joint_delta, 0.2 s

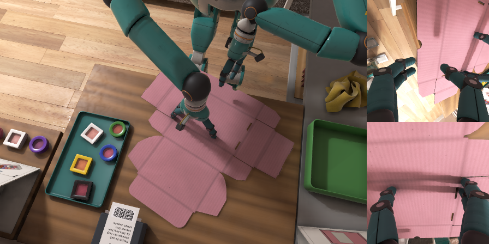R joints 104 27 -93 68 -84 70 -10, 542 -2 17, 0 0 -100, -30 -95 0, 126, tips 0 -75 146, 12 73 147, -12 73 147. L joints 80 48 -79 139 -139 90 91, 363 64 45, 41 -13 -90, 86 -28 43, 50, tips 0 34 146, 12 -33 147, -12 -33 147. Torso joints 440. Base. Camera 872 61 817, -38 -11 -92, -26 96 -1

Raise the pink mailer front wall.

R485500498498496484498500t500502501i500499501m500501499 L472499476460457459478499t500500500i500500500m500500500 B500500500
